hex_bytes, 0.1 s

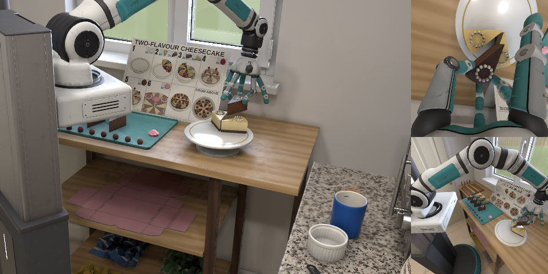R 156 572 1634, -13 98 -17, -57 6 82, 41, tips 0 -27 147, 104 -34 137, 18 25 147, -16 22 146, -98 -32 140. Base. Camera 727, 2 41 91, 100 -6 0

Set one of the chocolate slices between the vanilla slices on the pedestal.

800800800800800800D5F800800800800800800800800800800800800800800800800800800
